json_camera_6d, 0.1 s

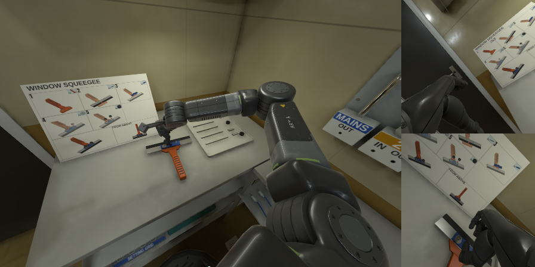R -168 28 609, -8 74 67, -58 -58 57, 18, tips 17 24 107, 17 70 108, 6 44 74, -10 40 66, -21 39 59. L -532 144 283, -36 32 88, 43 89 -14, 96, tips 15 12 123, 21 -106 124, 4 -106 125, -13 -107 122, -28 -104 102. Base. Head -39 36. Camera 1300, 8 -74 -67
{"right": {"position": [-0.168, 0.028, 0.609], "rotation": [-0.809, 0.348, -0.474, -0.583, -0.580, 0.568], "gripper": 0.018, "thumb": [0.017, 0.024, 0.107], "index": [0.017, 0.070, 0.108], "middle": [0.006, 0.044, 0.074], "ring": [-0.010, 0.040, 0.066], "little": [-0.021, 0.039, 0.059]}, "left": {"position": [-0.532, 0.144, 0.283], "rotation": [0.829, -0.323, 0.457, 0.427, 0.892, -0.145], "gripper": 0.096, "thumb": [0.015, 0.012, 0.123], "index": [0.021, -0.106, 0.124], "middle": [0.004, -0.106, 0.125], "ring": [-0.013, -0.107, 0.122], "little": [-0.028, -0.104, 0.102]}, "base": [0.000, 0.000, 0.000], "head": [-0.676, 0.635]}

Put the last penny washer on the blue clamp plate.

{"right": {"position": [-0.163, 0.024, 0.613], "rotation": [-0.816, 0.341, -0.466, -0.573, -0.584, 0.575], "gripper": 0.018, "thumb": [0.017, 0.023, 0.107], "index": [0.017, 0.070, 0.108], "middle": [0.006, 0.044, 0.075], "ring": [-0.010, 0.040, 0.066], "little": [-0.021, 0.039, 0.059]}, "left": {"position": [-0.532, 0.144, 0.284], "rotation": [0.829, -0.324, 0.456, 0.428, 0.892, -0.145], "gripper": 0.096, "thumb": [0.015, 0.012, 0.123], "index": [0.021, -0.106, 0.124], "middle": [0.004, -0.106, 0.125], "ring": [-0.013, -0.107, 0.122], "little": [-0.028, -0.104, 0.102]}, "base": [0.000, 0.000, 0.000], "head": [-0.676, 0.635]}
